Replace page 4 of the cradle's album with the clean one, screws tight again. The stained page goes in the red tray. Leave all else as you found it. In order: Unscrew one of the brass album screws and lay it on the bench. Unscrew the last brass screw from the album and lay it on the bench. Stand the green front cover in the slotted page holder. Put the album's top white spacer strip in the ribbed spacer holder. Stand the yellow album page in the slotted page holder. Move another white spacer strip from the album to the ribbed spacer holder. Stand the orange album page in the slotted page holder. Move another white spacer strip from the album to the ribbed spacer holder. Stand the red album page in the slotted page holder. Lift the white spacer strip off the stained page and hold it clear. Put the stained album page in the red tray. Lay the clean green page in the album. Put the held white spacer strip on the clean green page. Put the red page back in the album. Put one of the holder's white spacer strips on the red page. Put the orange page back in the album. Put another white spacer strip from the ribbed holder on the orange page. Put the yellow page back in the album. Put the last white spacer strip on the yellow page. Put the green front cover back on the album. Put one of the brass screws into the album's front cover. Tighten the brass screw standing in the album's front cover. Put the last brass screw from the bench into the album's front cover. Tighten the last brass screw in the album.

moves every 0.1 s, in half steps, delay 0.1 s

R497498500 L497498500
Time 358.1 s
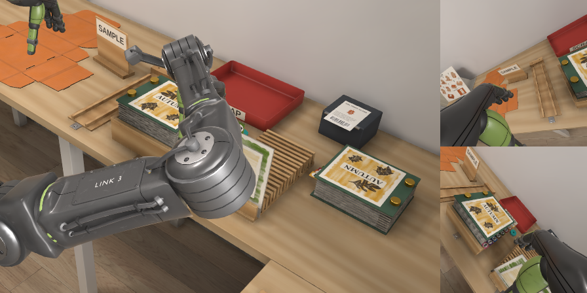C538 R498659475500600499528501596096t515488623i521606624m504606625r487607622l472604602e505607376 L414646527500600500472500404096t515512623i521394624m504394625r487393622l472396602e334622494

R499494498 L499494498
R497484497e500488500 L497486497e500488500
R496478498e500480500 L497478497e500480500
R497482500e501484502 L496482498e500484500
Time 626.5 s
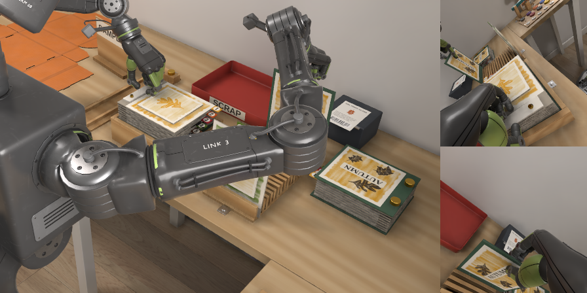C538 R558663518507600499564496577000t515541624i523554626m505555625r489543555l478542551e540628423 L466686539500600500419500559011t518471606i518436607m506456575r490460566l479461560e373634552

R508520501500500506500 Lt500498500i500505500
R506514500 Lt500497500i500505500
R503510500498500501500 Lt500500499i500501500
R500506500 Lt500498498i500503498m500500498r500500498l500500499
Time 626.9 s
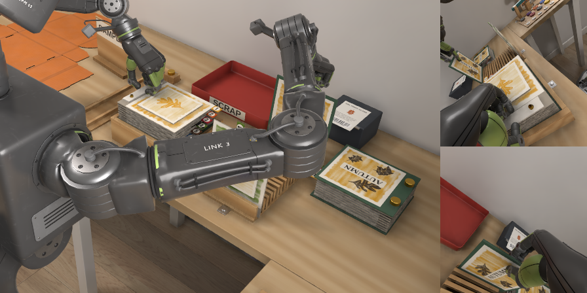C538 R560667518504600499564499577000t515541624i523554626m505555625r489543555l478542551e541630423 L466685539500600500419500559009t517471607i518438608m506456575r490460566l479461560e373634552

R497504500 Lt500495497i501505496m500500497r500500497l500500497
Li501506497m500500497l501500497
Lt500494498i501507497m500500497r500500497
Lm500500497r500500497l501499497
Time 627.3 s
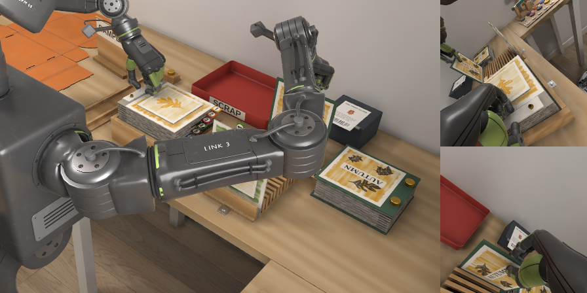C538 R560668519504600498564499577000t515541624i523554626m505555625r489543555l478542551e541630424 L466686539500600500419500559009t517470606i518437608m506456572r490460563l479461557e373634552

L499500498m500500497
Rt502513495i499490496m500494497 Lm500500497r500500497l500500498
R500496500t501504499i500497499m500498499 L499498498m500500497r500500497l500500498
Rt500499500i500501500m500501500 L499496498
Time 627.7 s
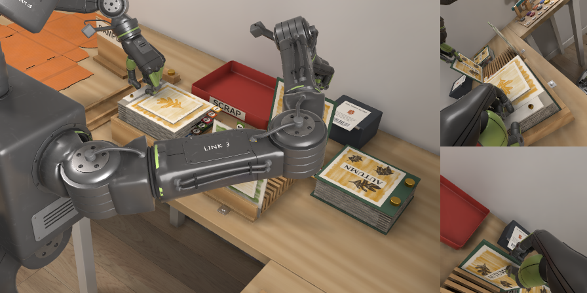C538 R560668519504600498564499577000t515540624i524554626m506555625r489543555l478542551e541630424 L466686539500600500419500559009t517470607i518437608m506456567r490460560l479460554e373634552

R500494503t500497500i500503500m500503500 L499492498m500500497r500499498l500499498
R501490504t500495500i500505500m500505500 L499488498
R502482506t500488500i499514499m500512500r500498504l501498503 L499484498
R502474506500502500500t500490500i499511499m500508500l501497504 L499482498m500499498r499499499l500499499
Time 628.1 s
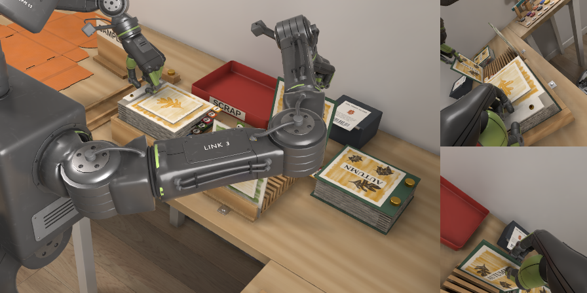C538 R560667519504600498564499577008t515536624i524558626m506559625r489543555l478542551e540630425 L466684539500600500419500559009t517470607i518438608m506456565r491459558l479459552e373633552

R500460506500504503500i500507499r500498507l500498504 L499484498
R494450505501506507500i501501500m501500500r500500504l501498504 L499488498
R481442503499516514500r500500502 Lr500499499
R467442501498526523500r500500502l501499503
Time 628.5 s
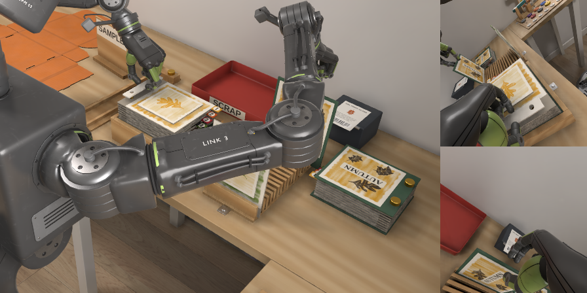C538 R560658521500600498567501574024t515528624i524567625m506566625r490541562l478539556e539626429 L466682539500600500419500559009t517470607i518438608m506455563r490458557l478458551e374632552

R452450496497538534500r500500502e483466530
R441464489496546542500e485470526
R435478484495550544500r500500502l500501501
R432490481496552545500
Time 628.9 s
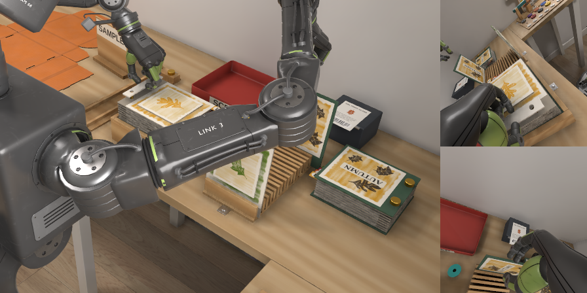C538 R549649520473596500583523551024t515527624i524567625m507566625r490541564l479538558e536620433 L466682539500600500419500559009t517470607i518438608m506455563r490458556l478458551e374632552

R431496483496552548500l500501501
R432502484496552548500r500499501
R435508492496552548500
R442516499496552548500
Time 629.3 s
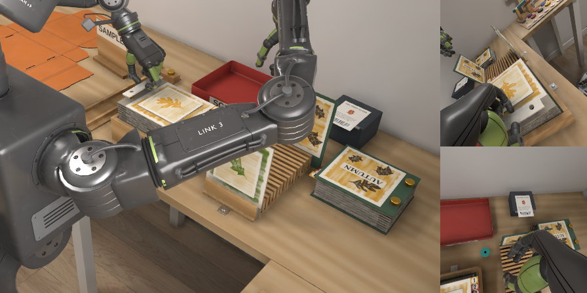C538 R531649517442580516582557513024t515527624i524567625m507566625r490540566l478539559e537622433 L466682539500600500419500559009t517470607i518438608m506455563r490458556l478458551e374632552

R448526510495552546500e505524503
R453532519495552546500e505526503
R460538521496548542500e507534502
R469544519497540537500e507536496
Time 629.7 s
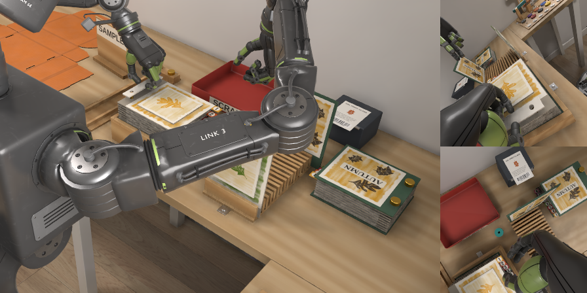C538 R522654521430561536561578486024t515527624i524567625m507566625r490540566l478539559e538628433 L466682539500600500419500559009t517470607i518438608m506455563r490458556l478458551e374632552

R476552512496530527500
R484556509498522520500
R490554503499514511500
R496548501500508506500
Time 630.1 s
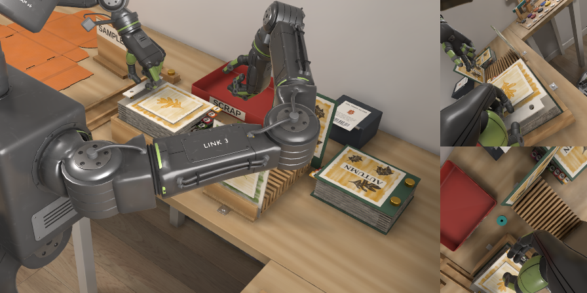C538 R517665524428549550541587473024t515527624i524567625m507566625r490540566l478539559e540636431 L466682539500600500419500559009t517470607i518438608m506455563r490458556l478458551e373632552

R496536501500504503500
R496524498500502503500
R496510498
R499502498
